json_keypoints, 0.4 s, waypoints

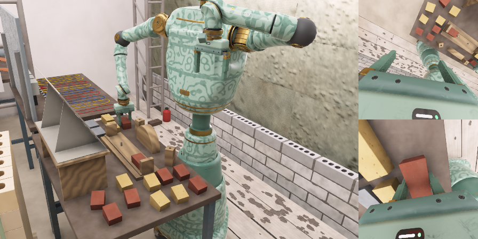R 161 -446 25, 0 0 -100, -92 38 0, 50. L 316 264 504, 1 0 -100, 0 -100 0, 110. Base. Camera 1200 895 800, -69 -60 -41, -67 75 2
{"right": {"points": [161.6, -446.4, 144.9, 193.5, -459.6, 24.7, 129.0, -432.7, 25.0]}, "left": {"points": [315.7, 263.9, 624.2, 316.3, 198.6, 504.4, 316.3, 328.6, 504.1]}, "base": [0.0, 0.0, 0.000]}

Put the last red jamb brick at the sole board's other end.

{"right": {"points": [165.3, -440.2, 174.0, 194.4, -450.8, 54.0, 137.0, -427.5, 54.0]}, "left": {"points": [315.7, 263.6, 624.3, 316.3, 198.3, 504.5, 316.3, 328.3, 504.2]}, "base": [0.1, 0.0, 0.000]}
